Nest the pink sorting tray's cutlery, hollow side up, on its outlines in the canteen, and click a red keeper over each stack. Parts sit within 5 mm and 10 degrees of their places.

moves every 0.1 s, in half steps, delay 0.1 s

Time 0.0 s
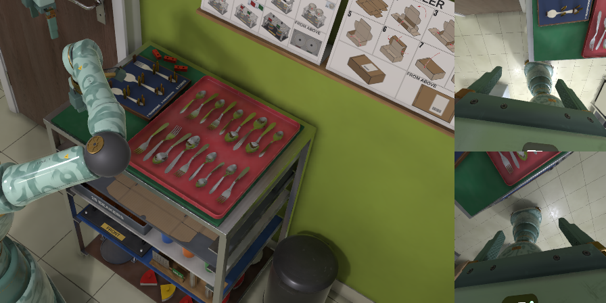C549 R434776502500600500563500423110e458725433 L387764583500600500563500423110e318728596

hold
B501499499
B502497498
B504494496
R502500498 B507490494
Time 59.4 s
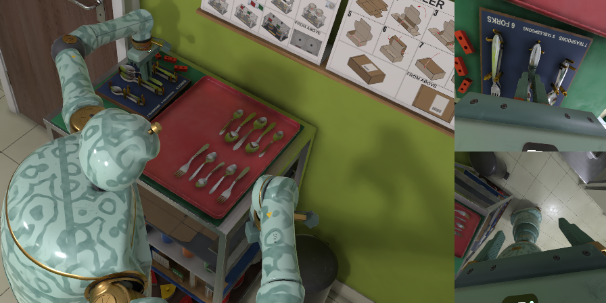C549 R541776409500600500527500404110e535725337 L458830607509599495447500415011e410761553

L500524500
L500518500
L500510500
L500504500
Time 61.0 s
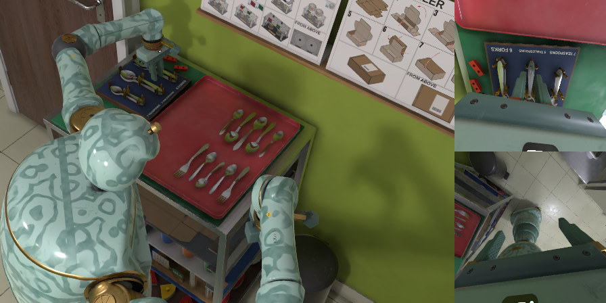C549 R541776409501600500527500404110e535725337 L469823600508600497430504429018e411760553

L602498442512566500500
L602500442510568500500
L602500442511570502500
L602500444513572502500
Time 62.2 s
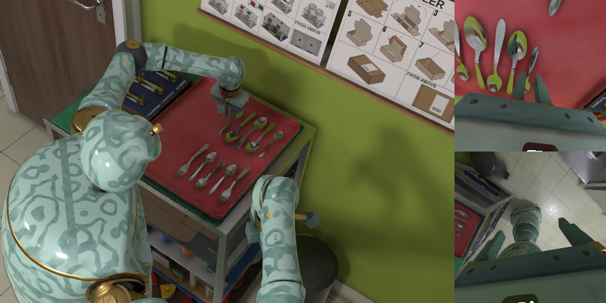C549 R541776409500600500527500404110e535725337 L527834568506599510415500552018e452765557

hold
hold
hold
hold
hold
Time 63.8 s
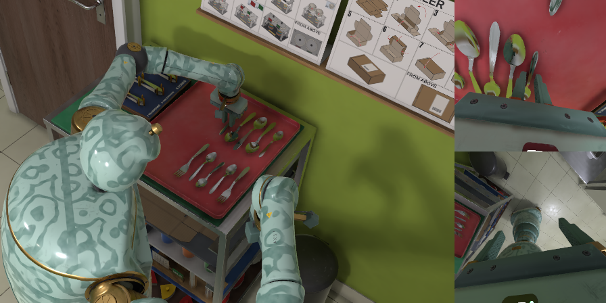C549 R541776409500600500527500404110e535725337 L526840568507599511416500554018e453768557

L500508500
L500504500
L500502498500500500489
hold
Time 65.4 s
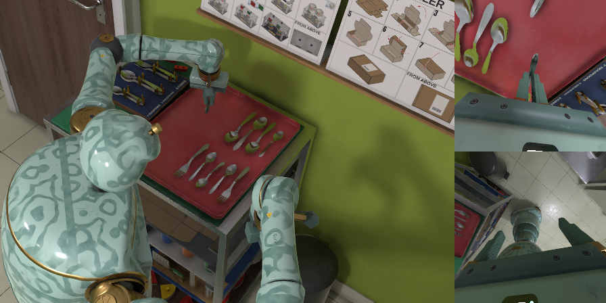C549 R541776409500600500527500404110e535725337 L507822574505600508401504514008e433762558

L382500533494430501500
L380502535494428503500e415500478
L380500535494430503500e420502471
L382500535494434503500e425498468
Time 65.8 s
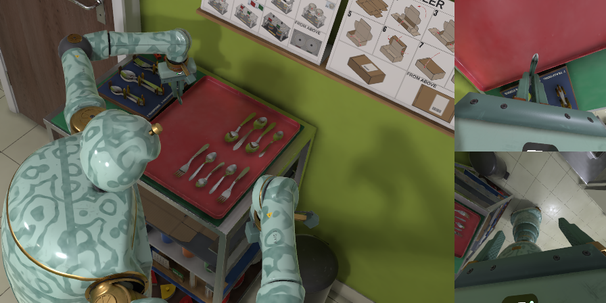C549 R541776409500600500527500404110e535725337 L481822581501600504408503462008e413761554

L384500532497438505500e436494469
L390504531497448505500e444496469
L403510527499458504500
L430516520498472502500
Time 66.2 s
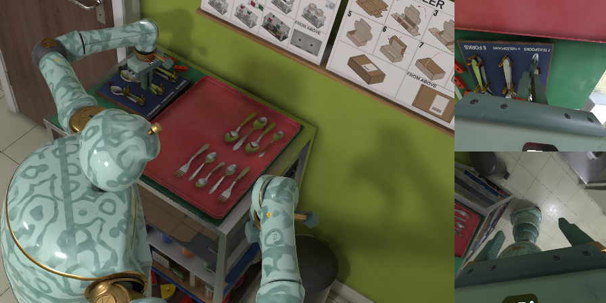C549 R541776409500600500527500404110e535725337 L456822588498600501435499424008e398761547

L459518511500484502500
L483512505500492502500
L496504501
hold
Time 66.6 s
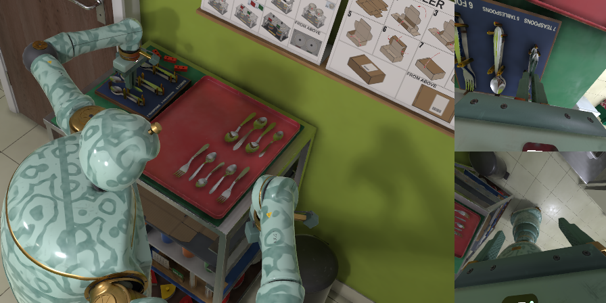C549 R541776409500600500527500404110e535725337 L445826591497600499448498415008e394760544

hold
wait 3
L502500500
hold
hold
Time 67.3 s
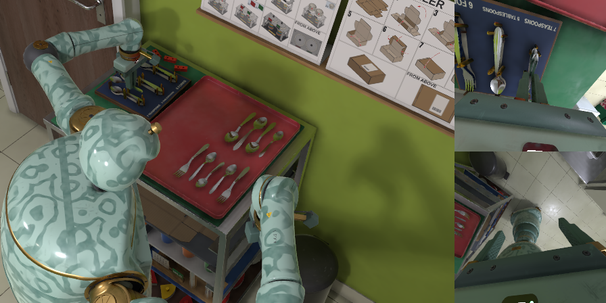C549 R541776409501600500527500404110e535725337 L446826591497600499447498415008e394760544

hold
L497510496502502500500
L497522494
L497526496
L498524500
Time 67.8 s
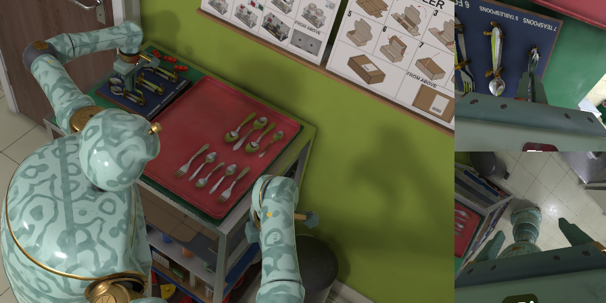C549 R541776409501600500527500404110e535725337 L446829591497600500447498416008e394761544

L500524500
L500524500e505512503
L498518500
L500510500
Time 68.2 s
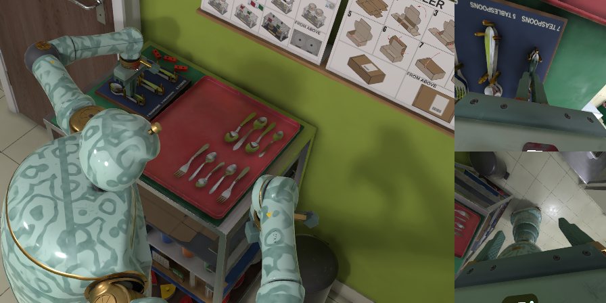C549 R541776409500600500527500404110e535725337 L446834591497600500446498416008e394762545

L500504498
L498502498500500500512
hold
hold
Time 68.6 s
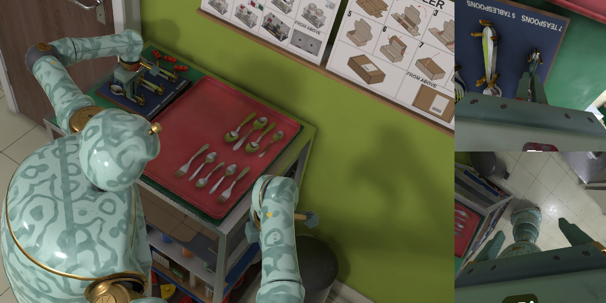C549 R541776409501600500527500404110e535725337 L446836591497600500446499416018e395763545

hold
L500496500
L500478500
L502460498
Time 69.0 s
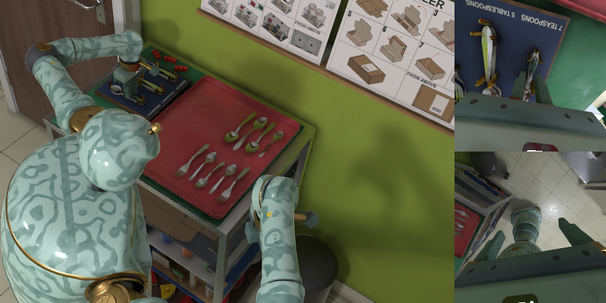C549 R541776409500600500527500404110e535725337 L445836591497600500446499416020e395763545

L515448483500490500500
L535444466498478500500
L557460443496464503500
L576482426497450505500e527488518
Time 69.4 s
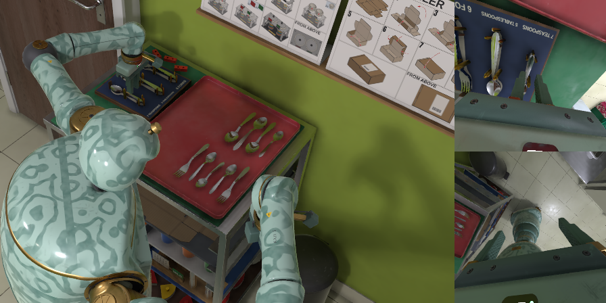C549 R541776409501600500527500404110e535725337 L449825587497600500454498411020e394759544

L585494418497442505500e543496525
L587498416495436505500e554496529
L585500414495430507500e560498530
L585500414497428509500e564504529
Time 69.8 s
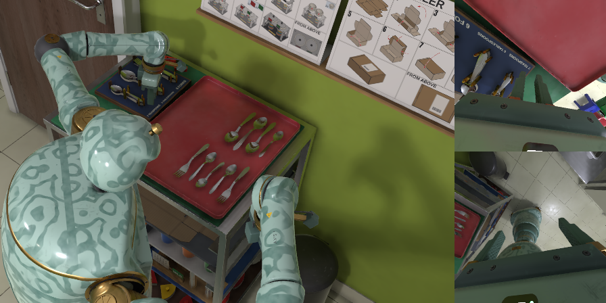C549 R541776409500600500527500404110e535725337 L467823570494600494495494400020e402757549

L585502414497428509500e572514528
L585502414498430511500
L585504414498434511500
L581510417498438511500
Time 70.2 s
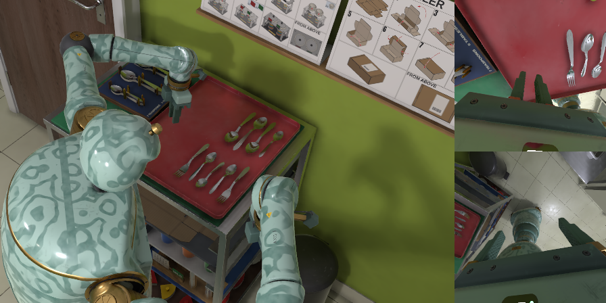C549 R541776409501600500527500404110e535725337 L485823551491599488547494412020e419760556

L571528429499446508500
L555546444499456508500
L533550466499470506500
L512540488500482502500
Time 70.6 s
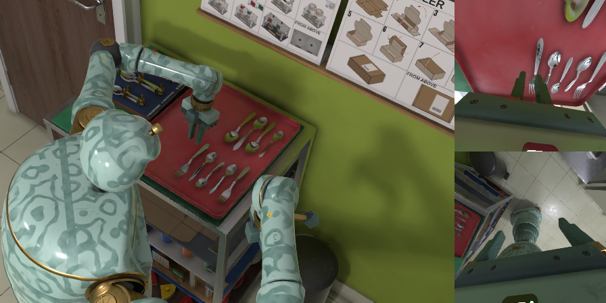C549 R541776409501600500527500404110e535725337 L501829535488598483578499438020e437766558

L502522498
hold
hold
hold
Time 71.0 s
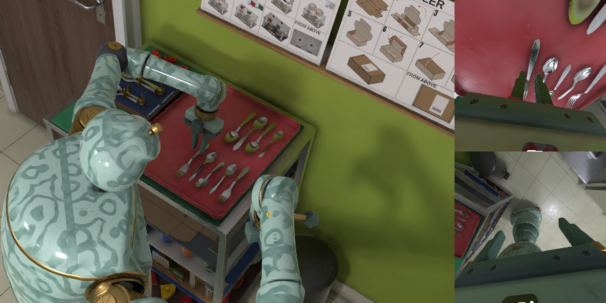C549 R541776409501600500527500404110e535725337 L502834534488598482583500444020e439768558

hold
hold
L498500500
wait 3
L498510502498498502500
L499520504
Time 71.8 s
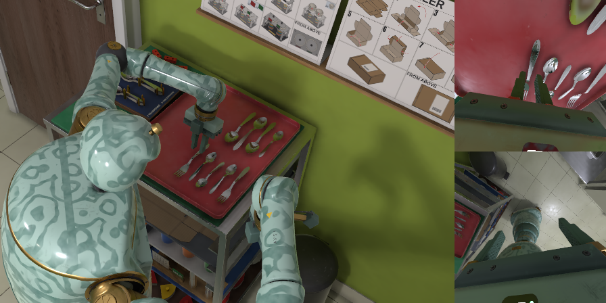C549 R541776409500600500527500404110e535725337 L502835534488598482583500445020e439769558

L498522502
L498520500
L500514500
L500508500
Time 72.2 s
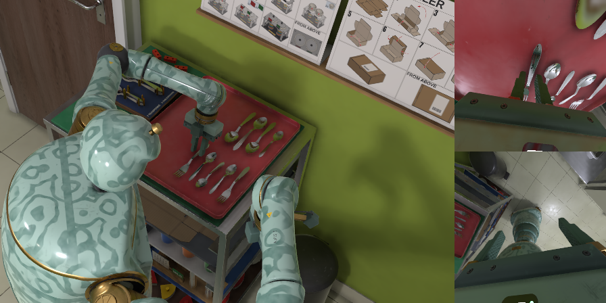C549 R541776409500600500527500404110e535725337 L502839534488597481584500445020e440770558

L500504498
L500502498500500500487
hold
hold
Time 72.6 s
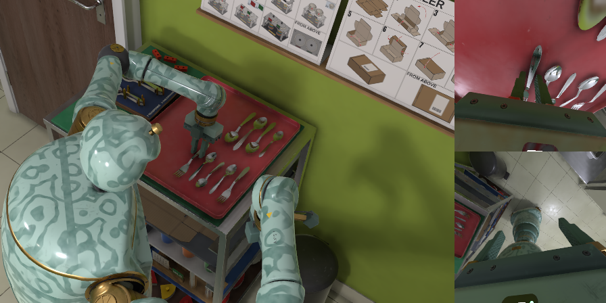C549 R541776409500600500527500404110e535725337 L502841534488597481584500445015e440770558

hold
L498496500
L498478500500500500496
L500456502500502500500
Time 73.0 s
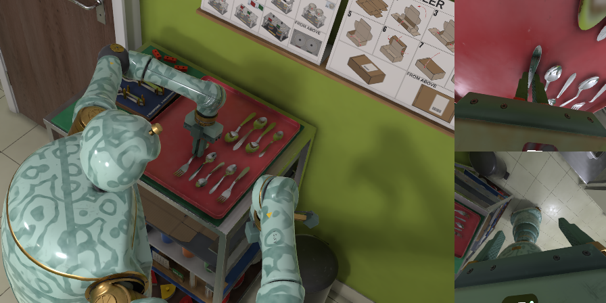C549 R541776409500600500527500404110e535725337 L502840534487597481584500445010e440770558

L496432513500512498500
L489418528499524496500
L475428557501534494500
L464450587501542494500
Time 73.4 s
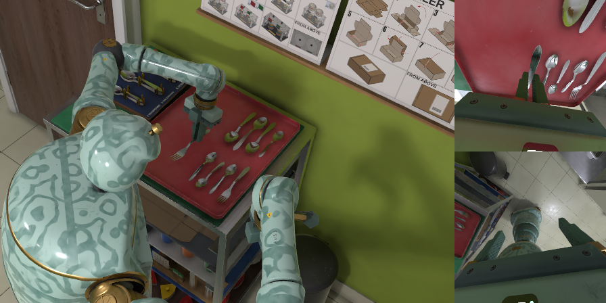C549 R541776409500600500527500404110e535725337 L501825539488598483576498435009e437766558

L457474605501550494500
L454492611503554493500
L454500611505556493500
L454500611505558493500
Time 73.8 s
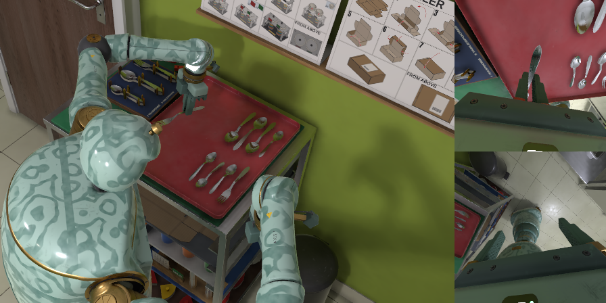C549 R541776409500600500527500404110e535725337 L491820562489599489545495411009e427762558

L454500611505560495500
L455500613506560497500
L453500614506560497500
L452500612504558497500
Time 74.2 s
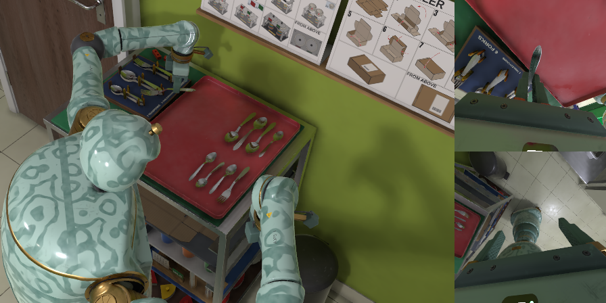C549 R541776409501600500527500404110e535725337 L482820587489599497502497400009e423761557

L454500611504556499500
L456502609506552501500
L459506603506542501500
L463510592504534501500
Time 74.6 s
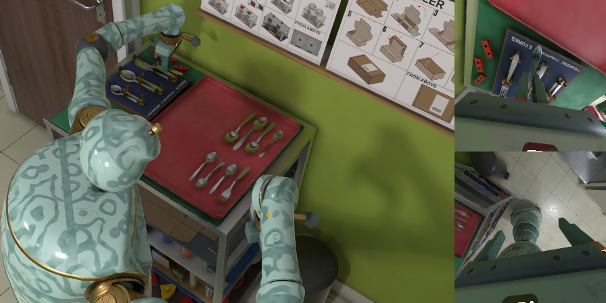C549 R541776409501600500527500404110e535725337 L472820611491600503462499408009e426762557

L475518567504524501500e544506507
L486522539504514501500e528506499
L493510517e513502502
Le504502501
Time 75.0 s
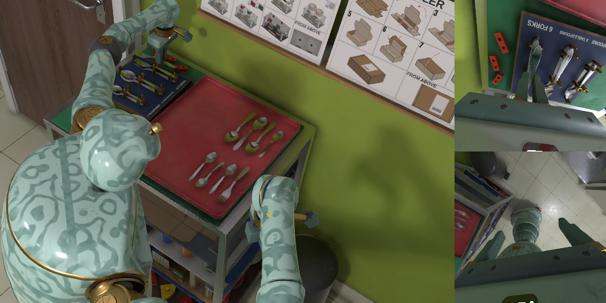C549 R541776409501600500527500404110e535725337 L467824624491599507448501415009e435764558

hold
L500500500
L502502500
L504512499500502498500
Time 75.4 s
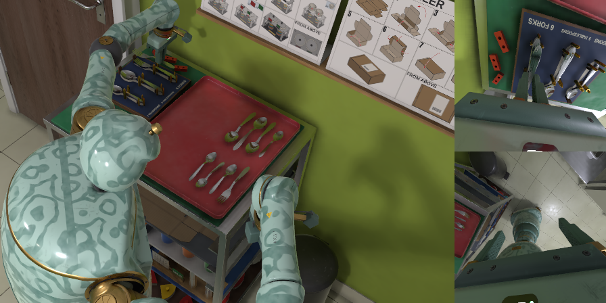C549 R541776409501600500527500404110e535725337 L467824624491599507448501415009e435764558

L504520499
L502524500
L500524498
L500524498
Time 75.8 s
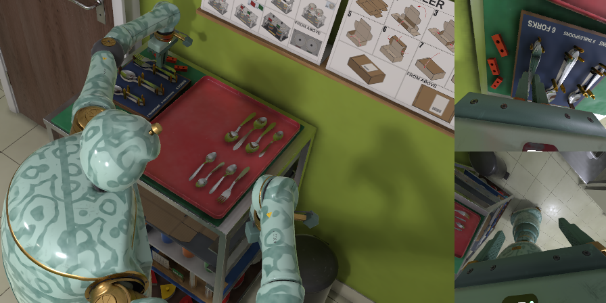C549 R541776409500600500527500404110e535725337 L468829624492599507447501415009e436765558

L500522500
L498516500
L500508500
L500504498
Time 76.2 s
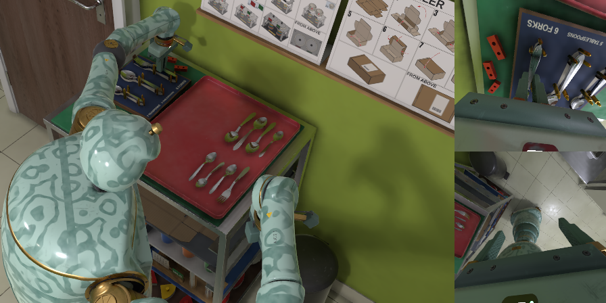C549 R541776409500600500527500404110e535725337 L468833624492599507447501415009e437767558

L500502498500502500510
hold
L500502500500500500500
L500500500
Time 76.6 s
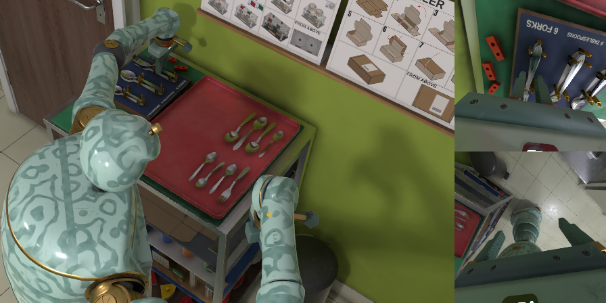C549 R541776409500600500527500404110e535725337 L468834624492599507447501415019e437767558

L500494500
L500476498
L503456493500496498500
L522452464502482498500
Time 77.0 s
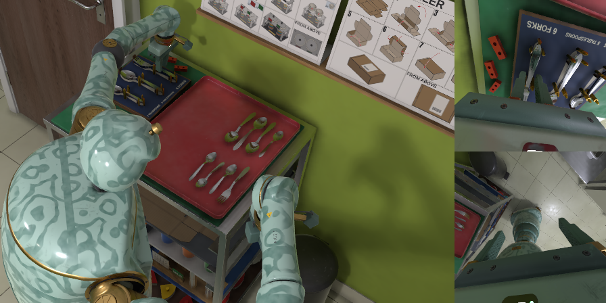C549 R541776409500600500527500404110e535725337 L468830624492599507447502415019e436766558

L543458430503470495500
L557474407503460493500
L568490399503452493500
L585500408503444491500
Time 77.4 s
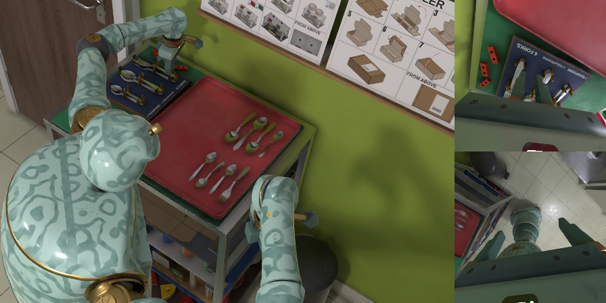C549 R541776409500600500527500404110e535725337 L478823608494600508470505405019e427762557

L602500421502436489500
L609500428500432490500
L612502430500432488500
L609500428500432488500e573508501
